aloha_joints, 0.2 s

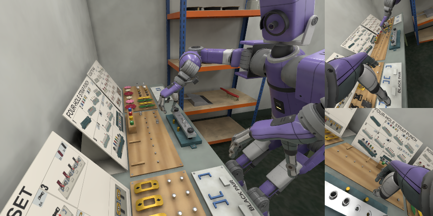R joints 122 57 -94 125 -129 71 -105, 519 -160 96, 3 3 -100, 100 2 3, 22, tips 15 28 124, 24 65 126, 7 65 125, -10 40 66. L joints 14 86 34 117 111 -73 -28, 411 315 185, 0 -1 -100, -59 81 -1, 96, tips 15 12 123, 21 -106 124, 4 -106 125, -13 -107 122. Torso joints 352. Base. Camera 696 554 478, -18 -88 -45, -98 21 -3
[0.241, 1.502, 0.599, 2.048, 1.945, -1.272, -0.485, 1.00, 0.015, 0.012, 0.123, 0.021, -0.106, 0.124, 0.004, -0.106, 0.125, -0.013, -0.107, 0.122, 2.124, 0.996, -1.646, 2.178, -2.255, 1.247, -1.837, 0.23, 0.015, 0.028, 0.124, 0.024, 0.065, 0.126, 0.007, 0.065, 0.125, -0.010, 0.040, 0.066, 0.352, 0.000, 0.000, 0.000]

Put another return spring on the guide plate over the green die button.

[0.245, 1.504, 0.604, 2.047, 1.949, -1.276, -0.483, 1.00, 0.015, 0.012, 0.123, 0.021, -0.106, 0.124, 0.004, -0.106, 0.125, -0.013, -0.107, 0.122, 2.146, 1.008, -1.672, 2.029, -2.198, 1.152, -1.967, 0.23, 0.015, 0.029, 0.124, 0.024, 0.065, 0.126, 0.007, 0.065, 0.125, -0.010, 0.040, 0.066, 0.350, 0.000, 0.000, 0.000]
